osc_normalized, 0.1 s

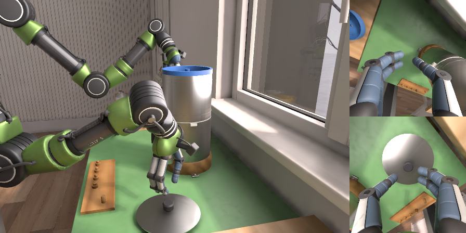R 542 -282 97, -1 0 -100, -70 -72 1, 42, tips 0 -30 146, 12 29 146, -12 29 147. L 655 211 263, 8 -3 -100, 48 -88 6, 18, tips 0 18 145, 12 -17 146, -12 -17 146. Base. Camera 450 -850 452, 18 94 -29, 98 -19 -1

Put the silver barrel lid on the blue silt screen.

[0.001, 0.001, -0.023, 0.004, -0.002, 0.000, 0.34, 0.000, 0.000, 0.000, 0.000, 0.000, 0.000, 0.000, 0.000, 0.000, 0.000, 0.000, 0.000, 0.000, 0.000, 0.000, 0.71, 0.000, 0.000, 0.000, 0.000, 0.000, 0.000, 0.000, 0.000, 0.000, 0.000, 0.000, 0.000]
